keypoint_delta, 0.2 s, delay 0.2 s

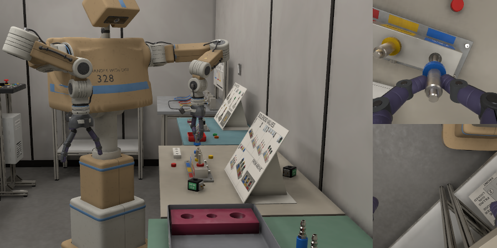R -362 409 1556, 0 100 -1, 71 0 70, 126, tips 0 -74 146, 0 74 147. L 54 437 1996, 1 100 0, -42 0 91, 11, tips 0 13 145, 0 -14 146. Base. Camera 1426, 0 19 98, 100 -1 0

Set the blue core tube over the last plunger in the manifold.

R500500500i500500500 L500504501503500489494501509t500480490i500530484
